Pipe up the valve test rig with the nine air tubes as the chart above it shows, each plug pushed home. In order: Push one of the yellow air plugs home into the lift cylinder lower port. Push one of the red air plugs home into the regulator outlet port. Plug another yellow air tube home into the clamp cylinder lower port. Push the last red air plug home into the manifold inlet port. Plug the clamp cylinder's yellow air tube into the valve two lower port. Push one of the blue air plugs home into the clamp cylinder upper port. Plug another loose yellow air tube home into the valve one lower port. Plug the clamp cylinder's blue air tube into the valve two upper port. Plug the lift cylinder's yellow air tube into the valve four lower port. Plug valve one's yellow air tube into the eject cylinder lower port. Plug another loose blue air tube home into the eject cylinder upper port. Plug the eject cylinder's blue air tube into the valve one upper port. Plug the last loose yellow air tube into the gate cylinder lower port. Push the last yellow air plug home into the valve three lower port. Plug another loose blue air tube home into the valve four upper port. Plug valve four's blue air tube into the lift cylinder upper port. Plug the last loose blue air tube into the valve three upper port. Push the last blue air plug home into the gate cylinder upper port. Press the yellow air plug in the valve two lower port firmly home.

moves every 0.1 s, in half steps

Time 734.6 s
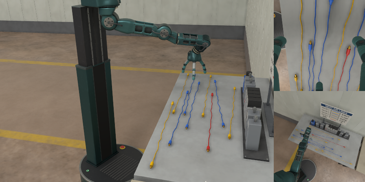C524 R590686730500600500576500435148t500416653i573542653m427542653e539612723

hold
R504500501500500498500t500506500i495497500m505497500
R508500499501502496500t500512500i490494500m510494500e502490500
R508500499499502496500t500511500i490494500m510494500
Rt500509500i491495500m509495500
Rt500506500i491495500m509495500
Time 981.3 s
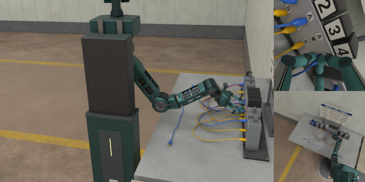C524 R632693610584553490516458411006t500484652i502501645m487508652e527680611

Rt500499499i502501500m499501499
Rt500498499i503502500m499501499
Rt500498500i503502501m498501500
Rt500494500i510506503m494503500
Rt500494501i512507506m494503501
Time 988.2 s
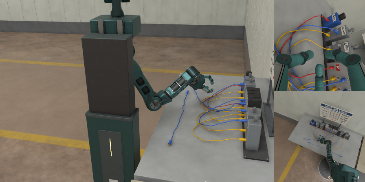C524 R605687675577549541563456436029t500477652i520512652m480511652e517686628

R493510539500482502500
R495506522500490502500
hold
hold
hold
B501500500
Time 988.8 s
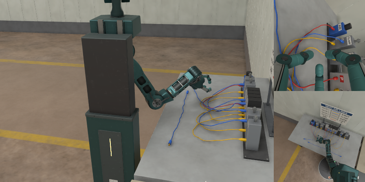C524 R603689683571550550570457443029t500477652i520512652m480511652e518685630

B508500500
B519500500
B525500500
B519500500
hold
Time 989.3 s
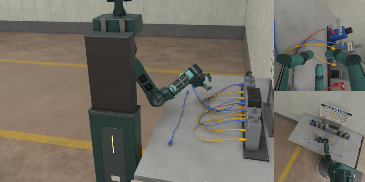C524 R605689690571550550570457443029t500477652i520512652m480511652e521685638

hold
hold
hold
hold
hold
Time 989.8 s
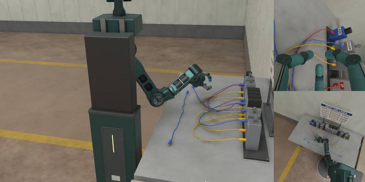C524 R605689690571550550570457443029t500477652i520512652m480511652e521685638

hold
hold
hold
hold
R496496516500496500500
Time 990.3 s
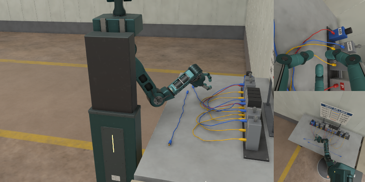C524 R605689690571550550570457443029t500477652i520512652m480511652e521685638

R490490529500490502500
R482486542498484502500
R477484555498478502500
R468490575498474502500
R467496586498472502500
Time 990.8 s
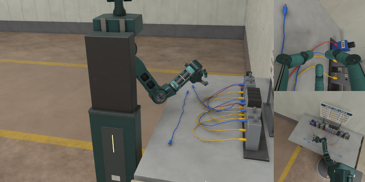C524 R600686703562552559579457455029t500477652i520512652m480511652e524682642

R464510592498472502500
R464518590498474502500
R467532584498476502500
R469542581498474502500
R475552569498474502500
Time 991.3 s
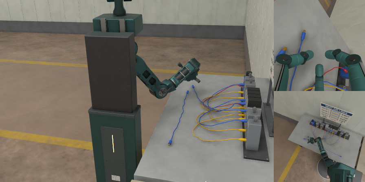C524 R591693726545554571587458476029t500477652i520512652m480511652e526678652

R480552558498474502500
R488550543498478502500
R494542531498480502500
R497532520500486502500
R500520512500492500500
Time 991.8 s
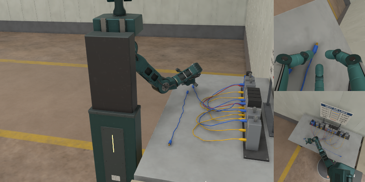C524 R587704737531556577591458493029t500477652i520512652m480511652e530673657

R499510504
hold
hold
R500500500
R502500502
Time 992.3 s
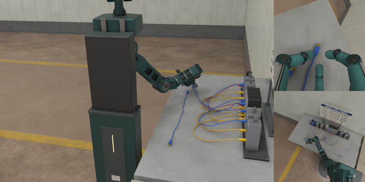C524 R587706738530556578591458495029t500477652i520512652m480511652e530673658

R508502513500502500500
R513506526500506500500
R519512541500514500500
R522518547500520500500
R519528539500518500500
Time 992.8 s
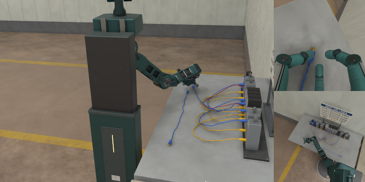C524 R592709747538556574590458486029t500477652i520512652m480511652e532669663

R513534526500514500500
R506532513500508500500
R503524504t500502500i498499500m502499500
R500516500t500508500i493496500m507496500
R500510500t500502500i499499500m501499500
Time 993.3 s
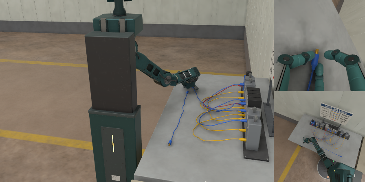C524 R593716749541556572589458481022t500481652i517510653m483510653e533667665

R500508500t500505498i492495497m508496497
R500508500t500509495i486492492m514492492
Rt500513494i482490490m518490490
R500508498m515491491
Rt500512495i494496497
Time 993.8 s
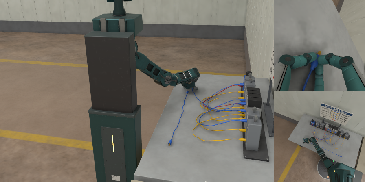C524 R593716749541555573589458481007t500485650i504502646m487507650e533666666

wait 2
Rm514491492
R500506500t500508496i496497497m511493494
R500502500t500503499i499499499m504498498
R500498500t500499500i501500500m499500500
Rt500499500
R500498500t500498500i503501501m499501500
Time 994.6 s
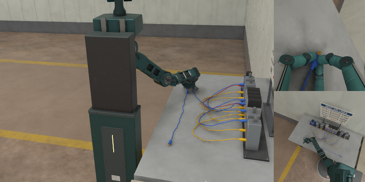C524 R593716749541556572589459481010t500483651i505503646m485508651e533667665

Rt500497500i503502501
Rt500495500i507504502m496502500
Rt500493501i511506504m494503501
Rt500492501i511506504m495503501
Rt500492502i509505504
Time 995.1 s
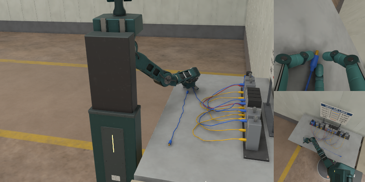C524 R593715749541555572589458481026t500477651i516509650m481511652e533667665

Rt500493502i506503502m497502501
Rt500494502
Rt500494503i502501501
Rt500497502
Rt500501500i496498499m504498499
R498506500t500506498i491495496m510494496
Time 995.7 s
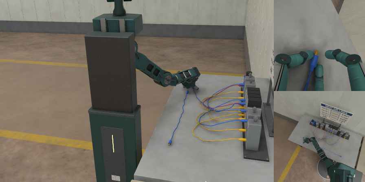C524 R593715749541555572589458481031t500476652i520512652m479512652e533667665

R497504494t500507498i491495496m510494496
R495502489t500500501i500500501m499500501
R497500492t500496502i501501503m495503503
R499502496i501501503
R500506500i498499501
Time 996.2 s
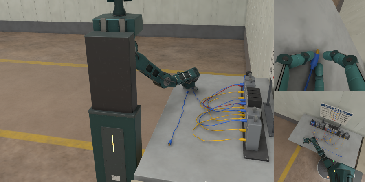C524 R593715747541555572589458481023t500479652i515509652m482510652e532668664

R500510502i496498500
Rt500501500i497498499m502499499
R500512500t500506498i491495495m510494496
Rt500512495i485492490m516490491
Rt500512495i485491490m517490491
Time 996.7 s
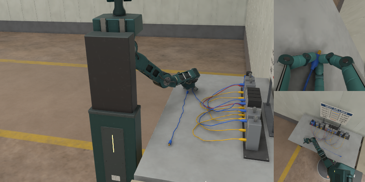C524 R593716748541555573589458481009t500484650i506503648m487508650e532668664

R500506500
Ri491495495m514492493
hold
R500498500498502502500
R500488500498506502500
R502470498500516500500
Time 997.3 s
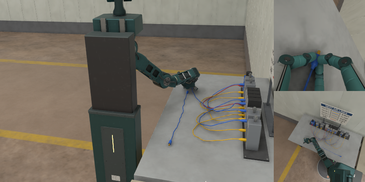C524 R593716747541556572589459481007t500484650i504502647m488507650e531669664

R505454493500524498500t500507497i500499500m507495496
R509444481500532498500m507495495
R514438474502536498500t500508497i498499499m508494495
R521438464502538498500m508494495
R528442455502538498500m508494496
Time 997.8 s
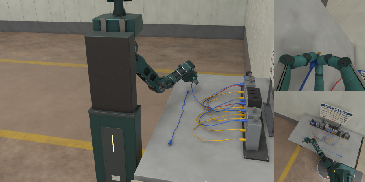C524 R596703743559555559581458459005t500484651i502501646m488507650e524675661

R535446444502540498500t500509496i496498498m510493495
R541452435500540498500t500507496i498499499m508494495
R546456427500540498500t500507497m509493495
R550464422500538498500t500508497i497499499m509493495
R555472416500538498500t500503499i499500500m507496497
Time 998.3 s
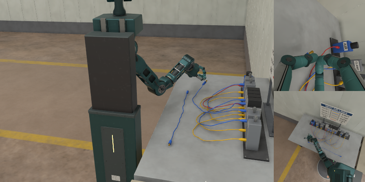C524 R608689723578554533559458431000t500488649i502501646m490506650e524677658

R557478415500538498500t500504499i497498499m508495496
R557486419500538498500t500496503i509505506m497502503
R537494448500526498500t500499503m499501503
R514498482t500499501i504502503m501499500
Rt500499501i504502502m500500501
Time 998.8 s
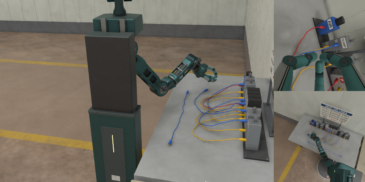C524 R619686707584553513539458418008t500486652i509505652m489506652e526677655

Rt500501500
R496498501500498500500t500497501i507504501m495503501
R485494504500490500500t500491500i510506500m491505500
R470490512500482502500i509505500
R456494525500472502500
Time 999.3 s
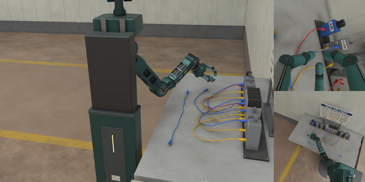C524 R616685708583553518545458421024t500479653i517510652m483510653e526677654

R448506540500466502500
R448530546500464502500
R454550546500464502500
R463566540498464502500
R476568531498464502500
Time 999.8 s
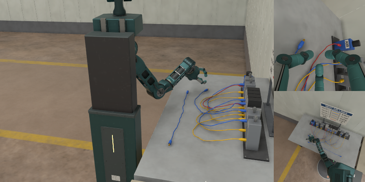C524 R603694720572555542567458439029t500477652i520511653m480511653e522680653

R487562523500466502500
R496550516500472502500
R503536508500480502500
R503522504500486502500
R502510502
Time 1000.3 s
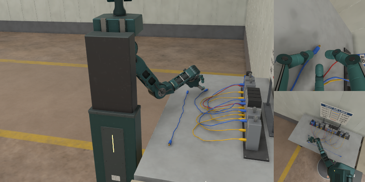C524 R602705724560556557580459456029t500477652i520511653m480511653e524679652

hold
hold
R511502507
R524506517
R537512527500498500500
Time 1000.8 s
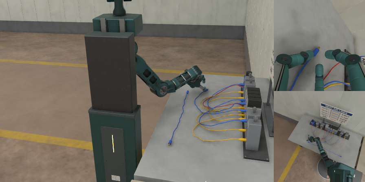C524 R605707727560556558580459457029t500477652i520511653m480511653e527677653

R540520531
R535528525
R522534517
R511530507
R502524502t500503500i497498500m503498500
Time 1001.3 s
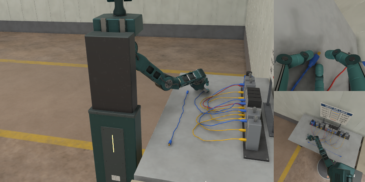C524 R612714732559556558581459457029t500477652i520511653m480511653e534670658

R500514500t500508500i493496500m508496500
R500510500t500502499i497499499m503498499
R500508500t500507498i491495496m509495496
R500508500t500504500i496498500m504498500
Rt500498501i498499501m499501501
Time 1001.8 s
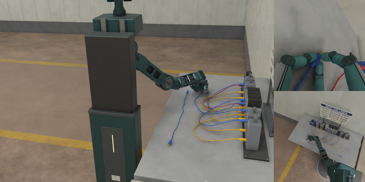C524 R612716732559555558580459457014t500484652i512507651m486508652e535669658

R498506498i499499502
R500508500t500504498i496498497m506496496
Rt500511496i489494493m513492493
Rt500515493i484491489m519489489
Ri488493492
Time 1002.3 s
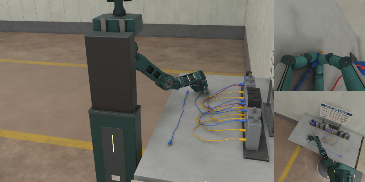C524 R612716732560555558580459457007t500485651i504503647m487507651e535669658

R498504498i492495495
R498498498498502500500
R498486498498506500500
R500468498500512500500
R503452494500522500500t500511495i496498498m515491491
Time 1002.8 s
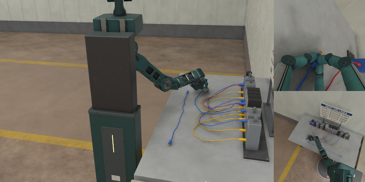C524 R612712731563556554577458452006t500485651i503502647m487507652e533671658

R506438485500530498500t500509496i499499500m512492493
R510426473502534498500m512492493
R518420456502538498500m512492493
R528422441502540498500t500511495i497498498m514491492
R534432424500538498500t500513493i495497496m516490490
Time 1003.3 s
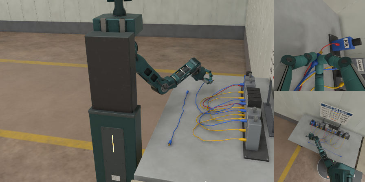C524 R617693720578554532558458430006t500485652i504502647m487507652e529675657

R539446414501536496500t500514493i494496495m517489489
R546462407501536496500t500512494i496498497m515490491
R551478404500538498500t500513494i495497497m516489490
R555492404500538498500t500509496i500499500m512491493
R558506409500540498500m512491493
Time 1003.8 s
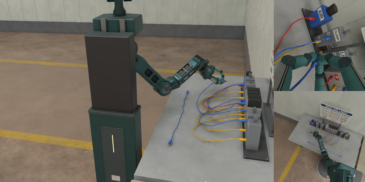C524 R630686694585553505531458415006t500485652i503502647m487507652e531675652

R558518423498540498500t500510495i499499499m513490492
R559522437498538498500m513490492
R554524455499534496500t500512494i497498498m514489491
R546522470501530496500t500514493i495497497m516488489
R532518484500520498500i494496497m517487489
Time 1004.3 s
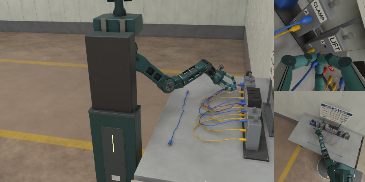C524 R644692680583551478502457410006t500485652i503502647m487507652e537670651

R521512493500510500500i495496497m517487489
R510506499500504500500t500512494i498498499m514489491
R504502501t500510495i501500500m511490493
Rm511490493
Rm511490493
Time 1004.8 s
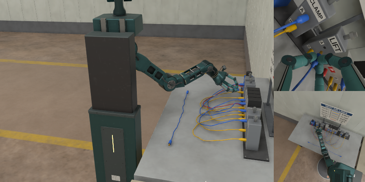C524 R646693679582551476500457410006t500485652i504502647m487507652e539668652

Ri500499500m511490493
Rm511490492
R508500497500502502500m511490492
R517498494499504504500m511489492
R521498493m511489493
R517500494502502502500m511489493
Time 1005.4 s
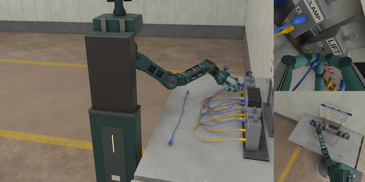C524 R648693679581552474499457410006t500485652i504502647m487507652e541665653

R513500496m511489493
R510498497m511489492
R508498497m511489492
R508500497i501500500m511489492
R508500497i501500501m511489493
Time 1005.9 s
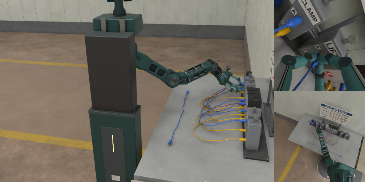C524 R651693678581553474499458409006t500485652i504502647m487507652e544663653

R508500497i501500501m511489493
R510500497t499512494i498498499m513488491
R510498497t499513493i495497497m514487490
R508498497t499514493i494496496m516486489
Rt499514492i494496496m516486489
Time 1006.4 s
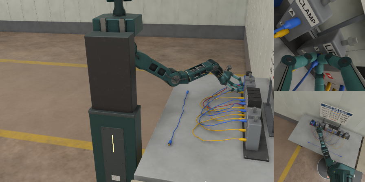C524 R653693678581553474499458409006t500485652i504502648m487507651e545661653

Rt499514492i495496496m516486488
Rt499514492m516486488
Rt499512494i496497497m514488491
Rt500505498i498499499m506495497
R500502498t500499500i501500500m499500500
Rt500499500i502501500m499501500
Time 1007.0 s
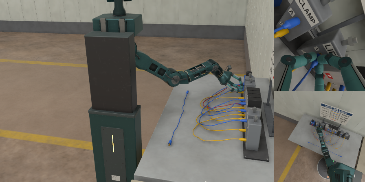C524 R653693677581553474499458409008t500484652i504502647m486508652e545661652

Rt500498500m498501500
R500500500t500498500i503502501m498501500
Rt500496500i505503501m496502500
Rt500494500i510506503m496503500
Rt500496500i511506503
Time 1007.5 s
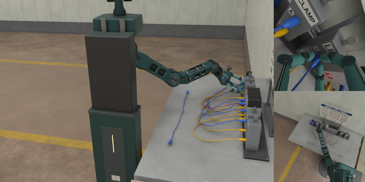C524 R653693677581553474499458409021t500478652i512507649m482510652e545662652

Ri509505503
Rt500499501i506503503m499501501
Ri504502502
hold
hold
R494502503499498494500i502501501
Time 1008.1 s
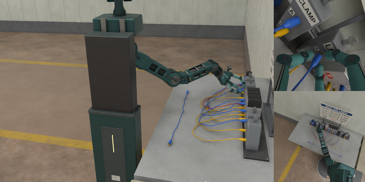C524 R653693677581553474499458409029t500476653i519511652m480512653e545662652

R487506504495498489500t500504500i499499501m503498500
R483510504496498487500t500506500i496498500m505497500
R485510504496498485500t500506500i495497500
R485512504496498487500t500506500i495497500m505497500
R488510502497498490500t500506500i495497500m505497500
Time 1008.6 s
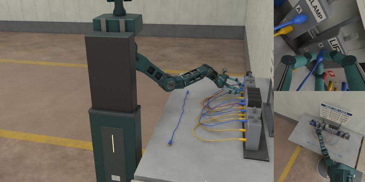C524 R649695678587542474496454411017t500484653i515508653m486508653e538669652

R494506503499500494500t500506500i495497500m505497500
Rt500502499i497499499m502499499
Rt500505497i491495495m507496496
Rt500505496i490495494m508496495
Rt500507497i489493494m510494495
R498502500t500507497i488493494m510494495
Rt500508497i487493493m511494494
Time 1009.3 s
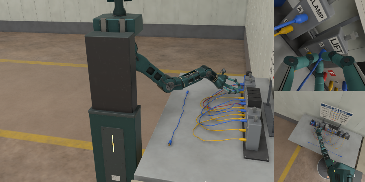C524 R649696679588540474495454411008t500489652i512507653m490506652e537670652

Rt500509496i486492492m512493493
Ri485491492m513493493
Rt500510495i484491491m514492492
R500500500t500511495i483490490m515492491
R504498499t500512494i482490489m516491490
R510496497t500512493i481489488m517491489
R519496494t500514492i480488487m518490488
R525498491i479488486m519489487
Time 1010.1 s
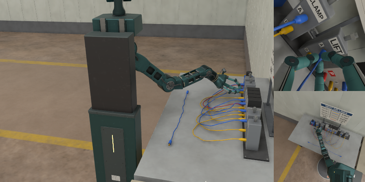C524 R649695679587541474495454411007t500490652i512507653m490506652e538669652

R528500489t500515492i478487486m520489487
R530500490t500516491i477487485m521488486
R528500487i477486484m522487485
R517500490t500517490i476486483m523487484
R507500495t500518489i475485482m524486483
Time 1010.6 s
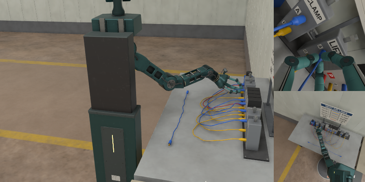C524 R651695678587541474495454411007t500490651i512507652m490506652e539668652

R496500499t500519489i474485481m525486482
R496500499
R496500501
hold
hold
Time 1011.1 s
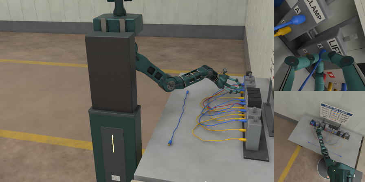C524 R650695678588541474494454411006t500490651i511507652m490506652e538669652

Rt500516490i476486483m522487484
R500500502t500505496i488493492m510494493
Rt500492500i503502498m495503499
R498500502t500487501i509505500m490506501
R492494503t500486502i510506501m489507501
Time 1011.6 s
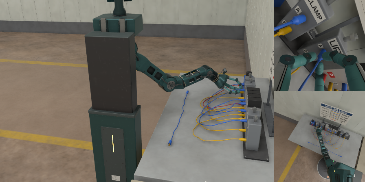C524 R650695678587541474495454411021t500481652i516509651m485509651e538669652

R483488504t500492501
R471480506t500498501i503502501m497502501
R460472511500498500500t500501500
R448464515500484502500i499499500
R437460520499470504500
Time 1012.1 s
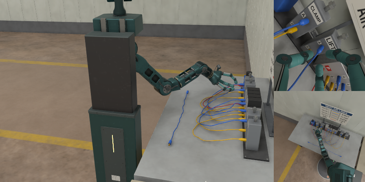C524 R640689682589542481502454411031t500476653i521512653m479512653e532674651

R433468522501464504500
R437476522501462504500
R434486526499462504500
R432492529499462504500
R425498533499462506500
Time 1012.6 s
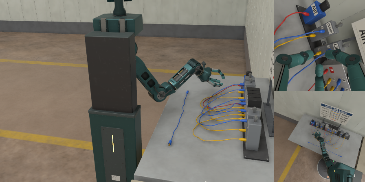C524 R622684689589545511533455417031t500477653i520512653m479512653e524681646

R421500534499462506500
R416504538499462504500
R414510539499462504500
R414518539497462506500
R414522539497460506500
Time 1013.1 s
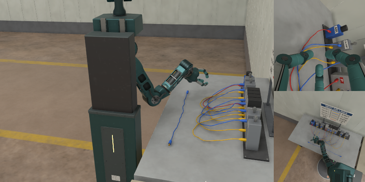C524 R599686699578549539560456434031t500477653i520512653m479512653e515686643

R420526540498460504500
R424528539498462504500
R431534535497462506500
R437536532497462506500
R446540529498462504500
